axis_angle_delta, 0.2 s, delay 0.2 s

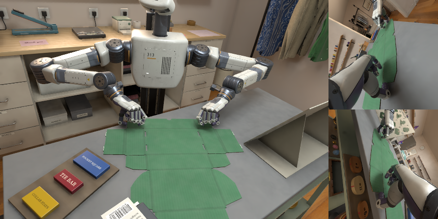R 458 -129 4, 39 7 -92, 32 93 21, 29, tips 15 16 107, 16 77 107, 6 44 75, -10 40 67, -22 39 60. L 453 198 4, 39 -6 -92, -35 91 -20, 29, tips 15 -16 107, 16 -76 108, 6 -44 74, -10 -40 66, -22 -39 59. Base. Camera 1174 -130 562, -83 15 -54, 11 99 10

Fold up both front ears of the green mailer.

right position: 0.0 0.6 1.8; rotation: 0.96 -0.27 0.00 5.9; gripper: 2.8; thumb: 0.2 0.2 -0.1; index: 0.0 0.0 0.0; middle: 0.0 0.0 0.0; ring: 0.0 0.0 0.0; little: 0.0 0.0 0.0
left position: 0.1 -0.7 1.8; rotation: -0.92 -0.40 0.00 5.9; gripper: 2.7; thumb: 0.2 -0.2 -0.1; index: 0.0 -0.1 0.0; middle: 0.0 0.0 0.0; little: 0.0 0.0 0.0
base: 0.0 0.0 0.0
